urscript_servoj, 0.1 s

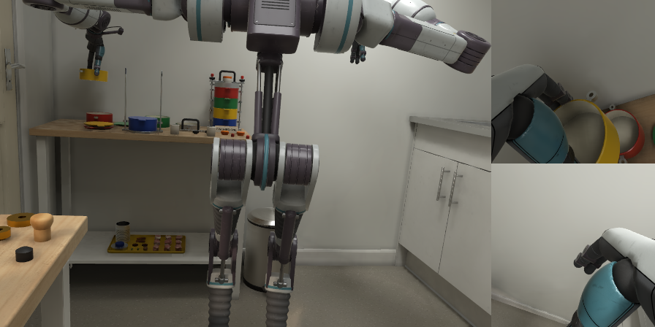R joints 77 73 -26 118 -110 88 -146, 650 -427 1158, 0 0 -100, 100 0 0, 119, tips 21 -14 152, 30 130 154, 6 130 155. L joints 46 92 -21 95 65 -58 38, 657 744 1022, -1 9 -100, -90 -44 -3, 119, tips 21 13 152, 31 -128 154, 5 -124 155. Torso joints 442. Base. Camera -1186 60 1023, 98 -1 -20, 0 -100 7
servoj([1.3492, 1.2805, -0.4457, 2.0551, -1.9134, 1.5312, -2.5532]) # right
rq_move(0) # right
set_thumb([0.021, -0.014, 0.152]) # right
set_index([0.030, 0.130, 0.154]) # right
set_middle([0.006, 0.130, 0.155]) # right
servoj([0.8023, 1.6021, -0.3682, 1.6592, 1.1346, -1.0065, 0.6553]) # left
rq_move(1) # left
set_thumb([0.021, 0.013, 0.152]) # left
set_index([0.031, -0.128, 0.154]) # left
set_middle([0.005, -0.124, 0.155]) # left
set_torso([0.442])
set_base([0.000, 0.000, 0.0000])

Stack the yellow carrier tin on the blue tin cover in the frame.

servoj([0.8126, 1.7556, -0.4385, 1.7599, 1.3388, -0.8670, 0.5376]) # left
rq_move(33) # left
set_thumb([0.022, -0.013, 0.157]) # left
set_index([0.029, -0.113, 0.158]) # left
set_middle([0.006, -0.116, 0.155]) # left
set_base([0.000, 0.000, 0.0001])
